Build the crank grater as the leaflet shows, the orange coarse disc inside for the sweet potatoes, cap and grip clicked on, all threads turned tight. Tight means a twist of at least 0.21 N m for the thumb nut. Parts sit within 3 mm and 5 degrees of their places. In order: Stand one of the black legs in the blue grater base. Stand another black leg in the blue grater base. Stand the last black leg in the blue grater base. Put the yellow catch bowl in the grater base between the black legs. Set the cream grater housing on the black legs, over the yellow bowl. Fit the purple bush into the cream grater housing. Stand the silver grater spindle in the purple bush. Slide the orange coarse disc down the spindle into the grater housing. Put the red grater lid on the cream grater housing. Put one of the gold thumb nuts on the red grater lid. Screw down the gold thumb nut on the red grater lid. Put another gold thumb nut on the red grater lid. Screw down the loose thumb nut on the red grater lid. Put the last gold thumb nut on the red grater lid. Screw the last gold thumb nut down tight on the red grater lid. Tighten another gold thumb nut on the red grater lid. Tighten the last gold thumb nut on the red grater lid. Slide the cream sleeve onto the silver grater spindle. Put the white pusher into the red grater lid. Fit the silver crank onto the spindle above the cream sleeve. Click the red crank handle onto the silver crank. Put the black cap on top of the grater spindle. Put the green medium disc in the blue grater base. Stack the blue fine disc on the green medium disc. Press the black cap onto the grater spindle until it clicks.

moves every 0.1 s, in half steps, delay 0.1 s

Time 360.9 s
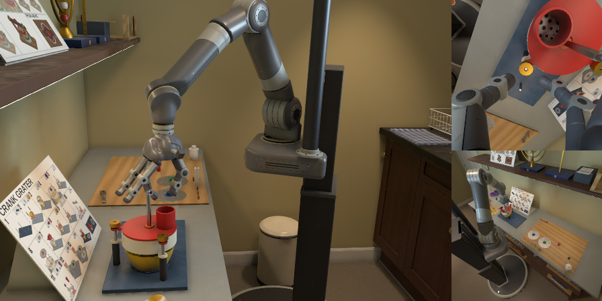C516 R456622542500600500420500440037t500469675i530624657m500529678r470623659e515495596

R500522500
R502506501
hold
hold
R498510499
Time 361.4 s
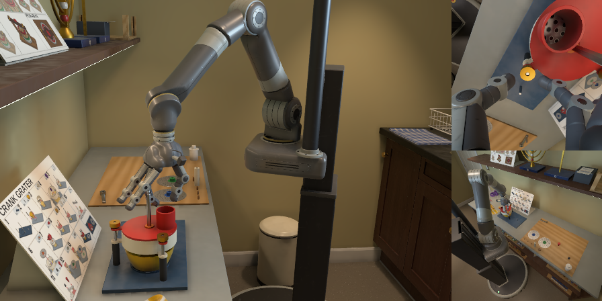C516 R456625542500600500420500440037t500469675i530624657m500529678r470623659e514495595

R498520499
R500526500
R500526500
R500522500
R500514500t500503501m500496500r500502498
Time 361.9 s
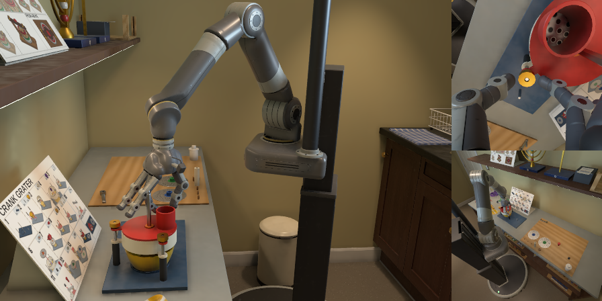C516 R456632542500600500420500440037t500469675i530624657m500529678r470623659e511498592

Rt500509501m500495500
Rt500504500m500495500
Rt500505500m500495500
Rt500500499m500495500
Rt500507498i500499501m500491497r500502498
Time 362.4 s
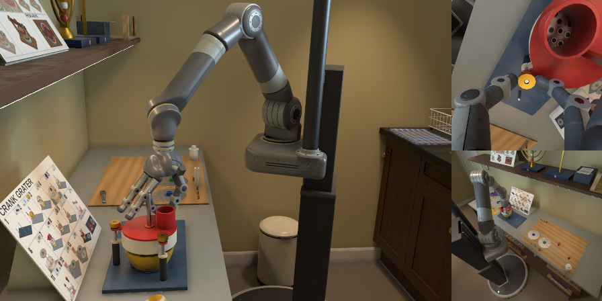C516 R456632542500600500420500440027t500474676i530624657m500524678r470622659e511498592

Rt500521492i500494505m500472488r500499501
Rt500532486i500493506m500456476r500495504
R500500500500508500500t500532485i500492506m500455475r500492506
R500500500500546500500i500492506m500456476r500491507
R500500500500586500500t500529487i500492506m500458478r500492506
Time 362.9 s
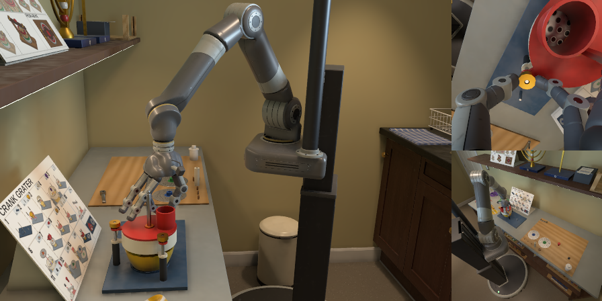C516 R456632542500600500411500454021t500477675i530615665m500521677r470614665e512498591

R501500498500602500500t500527488i500492505m500461480r500492505
R500498500500598500500t500525489i500492505m500463481r500495503
R499498502500562500500i500492505m500464482r500495503
Rt500524490i500492505m500465483r500494503
R500500500500504500500t500523490i500492504m500466483
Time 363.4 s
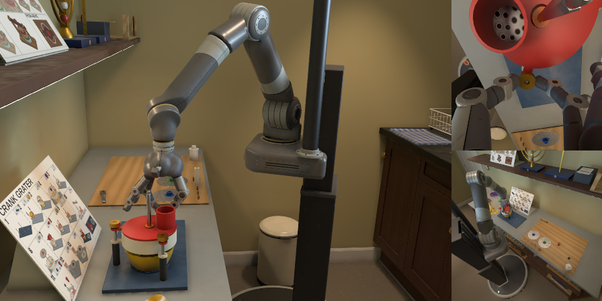C516 R456632542500600500402500518021t500477675i530604672m500521677r470606671e516499587

Ri500495502m500466484r500495502
Rt500522491i500496501m500467484r500495502
R500500500500508500500i500496501r500495502
R499500502500546500500r500495502e516502485
R499500502500580500500i500499501
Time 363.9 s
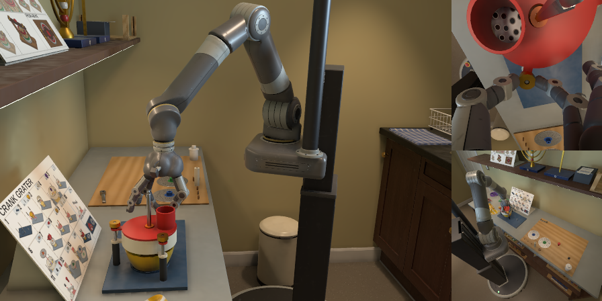C516 R456632542500600500405500532021t500477675i530594676m500521677r470596675e517499586

R500500500500560500500
hold
hold
R500500500500502500500
hold
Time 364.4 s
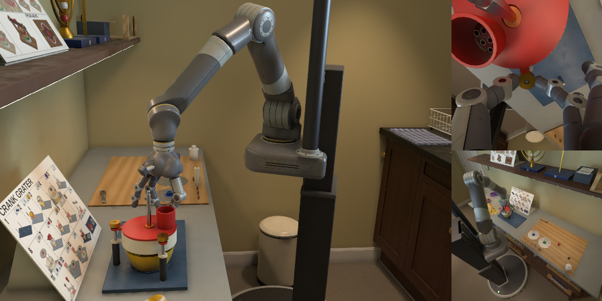C516 R456632542500600500417500555021t500477675i530595676m500521677r470594676e519499584

Rt500517493m500475489
Rt500506498m500491497
Rt500499500m500501500
Rt500498500m500502500
Rt500497500m500502500
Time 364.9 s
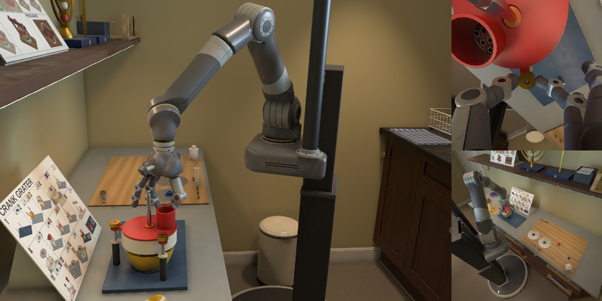C516 R456632542500600500417500556026t500475675i530595676m500524678r470594676e519499584

Rt500496500m500503500
R500500500500500500500t500495500i500515492m500504500r500514493
Ri500517491r500517491
R500496500i500520487r500520488
R500480500i500515489m500501500r500517488
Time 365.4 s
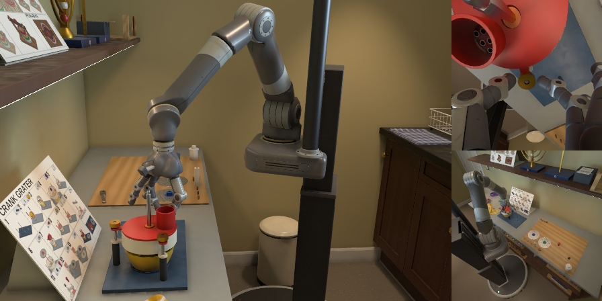C516 R456632542500600500417500556035t500470676i530611667m500528678r470611668e519499584

R502464501500498500500i500512491r500513490
R506454496500490500500i500508494
R510454491500480500500r500504497
R515464482499466497500i500501499
R522472476499454497500
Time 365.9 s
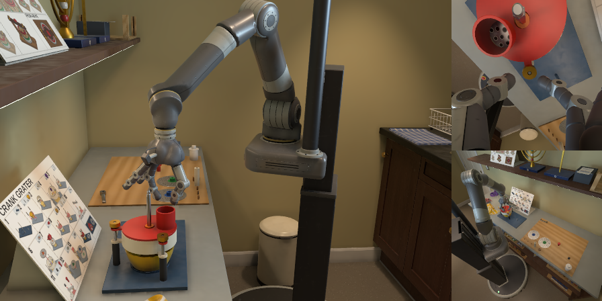C516 R458621540500600499409501542036t500469676i530624658m500528678r470625657e522495589

R524478475501448498500i500501499
R527480472499446497500
R526480469499444497500
R522480470499444497500
R518484468501446496500
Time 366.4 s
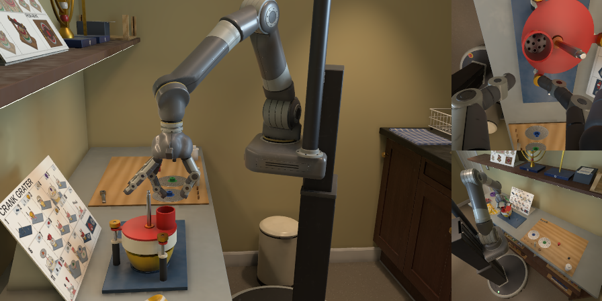C516 R465615532502600499401502490036t500469676i530623659m500528678r470625657e523494591

R514490467501446496500
R511494464501444496500
R507494464501444498500
R503496463501444498500
R499500461501446496500e486520476
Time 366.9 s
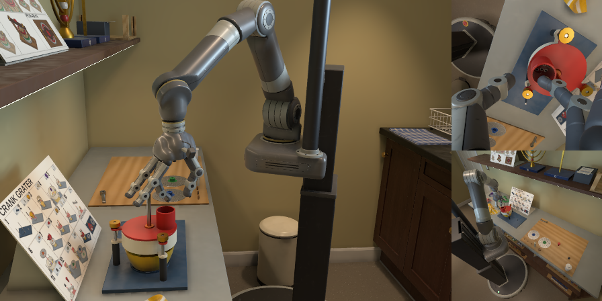C516 R467613522504600503420505440036t500469676i530623658m500528678r470625657e519497588

R495502460501446496500
R494504459501444498500
R493506461501444498500
R490508462501446498500
R488510462501446498500
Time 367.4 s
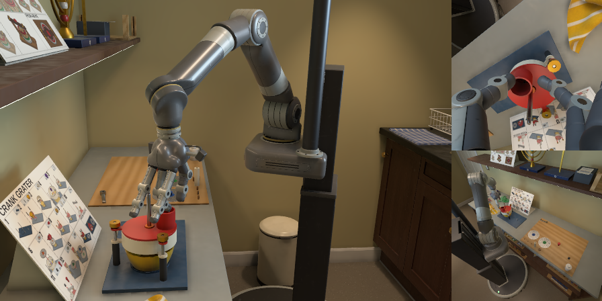C516 R465614511505600507463508408036t500469676i530623658m500528678r470625657e513505580

R486512463503444499500
R485514465502444501500
R486518467502446501500
R488524474502452501500
R490530481500460500500
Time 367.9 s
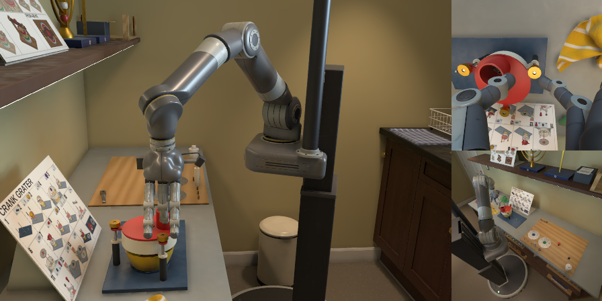C516 R462618502501599511510510401036t500469676i530623658m500528678r470625657e508512575

R494532487500472500500
R496532494500484500500
R501520498
hold
R502498501
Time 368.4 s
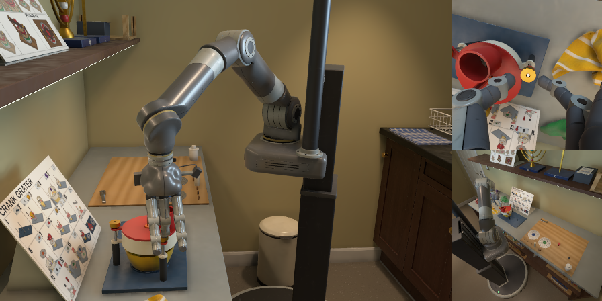C516 R461626500500599511528511405036t500469676i530623658m500528678r470625657e505518571

hold
R500502500
R500510500
R500518500
R500526500
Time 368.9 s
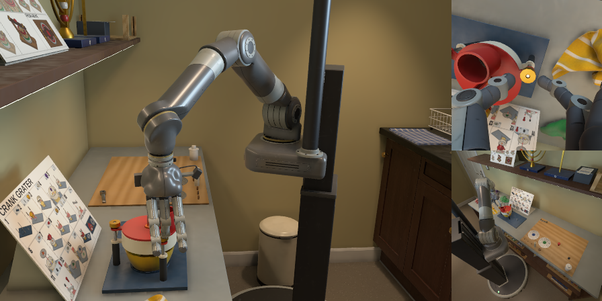C516 R461628499500599511528511405036t500469676i530623658m500528678r470625657e505519571

R500528500
R500522500
R500512500t500504500m500497500
Rm500496500
Rt500504500m500496500
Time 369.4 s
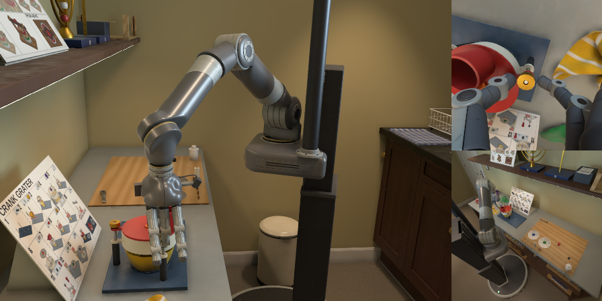C516 R461633499500599511528511405031t500471676i530623658m500526678r470625657e504521570

R499500502t500504500m500496500
Rt500499500m500496500
Rt500505499i500501499m500492498
Rt500519493i500498501m500471488r500497503
Rt500532485i500495505m500455474r500493506
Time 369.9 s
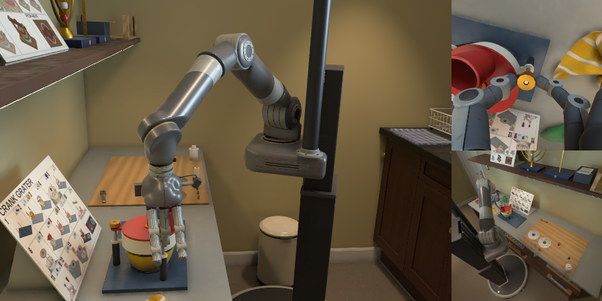C516 R461633499500599511528510405025t500474675i530621660m500522678r470624658e504521570

R500500500499508502500t500535483i500492506m500451470r500491507
R500498500500544506500i500493505r500492506
R500498500501582509500i500492506m500452472r500492506e525500484
R500498500500600511500t500533484i500492505r500492505
R500498500500600513500i500492505m500453472r500492505
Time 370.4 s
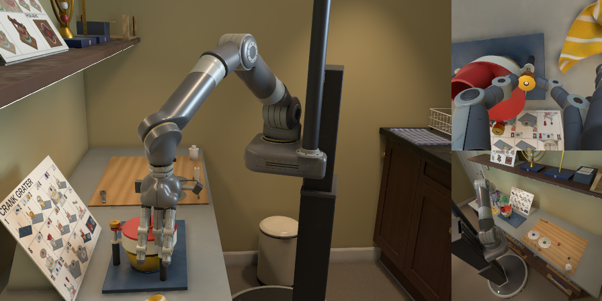C516 R461633499499599511475510404023t500476675i530609669m500522677r470611668e508520567

R500498500499566508500t500531486m500455475r500492505
R500498500499524502500t500526489i500493504m500461480r500492505
Rt500523490m500464482r500492505
Rt500526489m500460480
R497498503502504501500t500530486i500497501m500455474r500497501
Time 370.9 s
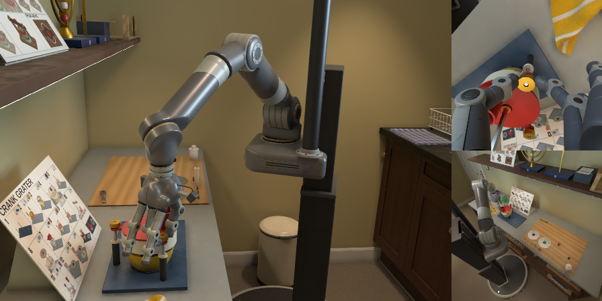C516 R461633499499599510448508415022t500476675i530600674m500522677r470599675e510520566

R497498503501530504500m500455475r500500499
R497498503500560506500i500498501r500500499
R497498503501576509500t500529486i500497501m500456475r500497501
R499498504501576509500
R499498504501550504500t500528487m500457476
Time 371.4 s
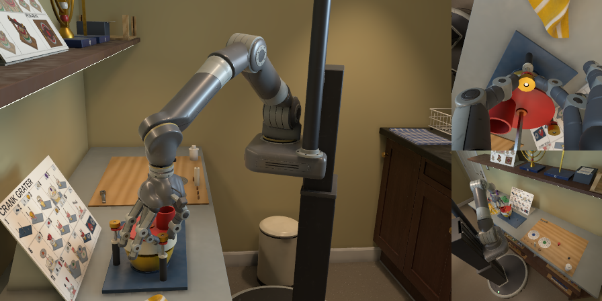C516 R461633499499599511411504454021t500477675i530595676m500521677r470596676e514521564

hold
Rt500527488m500458477
hold
hold
R499498504500546506500
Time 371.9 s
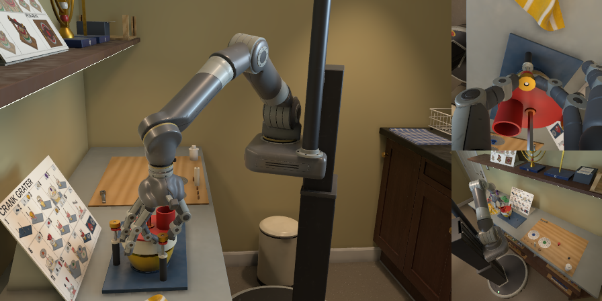C516 R461633499499599511408504460021t500477675i530595676m500521677r470595676e514521563

R499498502498584510500
R499498502500560506500
R499498502501522503500
Rt500526488m500459478
hold
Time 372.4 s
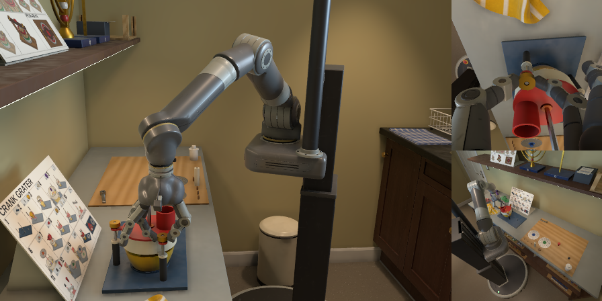C516 R461633499499599511400499500021t500477675i530595676m500521677r470595676e517521561

hold
hold
R502498501499546504500
R502498501499584508500e525508484
R502498501500562506500
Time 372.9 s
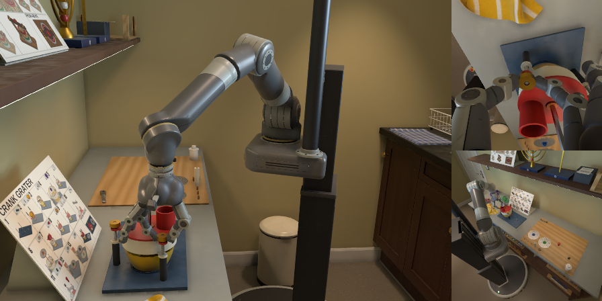C516 R460633499499599511405496531021t500477675i530595676m500521677r470595676e519522560

hold
Rt500527488m500457477
hold
Rt500521491m500467484
Rt500507498m500488496
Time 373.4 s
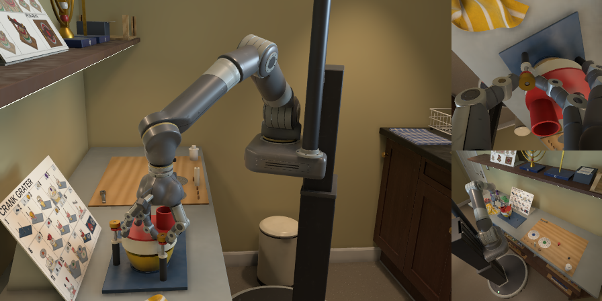C516 R460633499499599511408495539022t500477675i530595676m500522677r470595676e520522559

Rt500499500m500501500
Rt500498500m500502500
Rt500497500m500502500
Rt500497500m500503500
hold
